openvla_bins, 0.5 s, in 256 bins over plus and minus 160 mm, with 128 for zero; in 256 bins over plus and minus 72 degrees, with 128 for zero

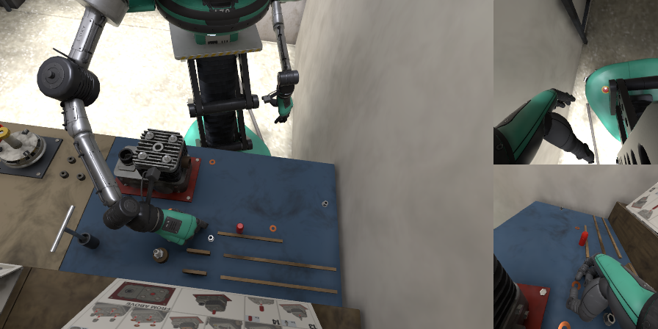R -152 156 756, 8 15 99, 93 35 -13, 6, tips 19 32 107, 18 61 108, 6 44 66, -10 41 58, -21 41 53. L 104 -236 1152, -44 -10 89, -53 -77 -35, 96, tips 15 12 123, 21 -106 124, 4 -106 125, -13 -107 122, -28 -104 102. Base. Camera 1522, 6 -48 -87

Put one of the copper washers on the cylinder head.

131 103 83 128 128 128 7 128 128 128 128 128 128 128 128 129 128 129 129 128 127 129 128 128 128 128 128 128 255 128 128 128 128 128 128 128 128 128 128 128 128 128 128 128 128 128 128
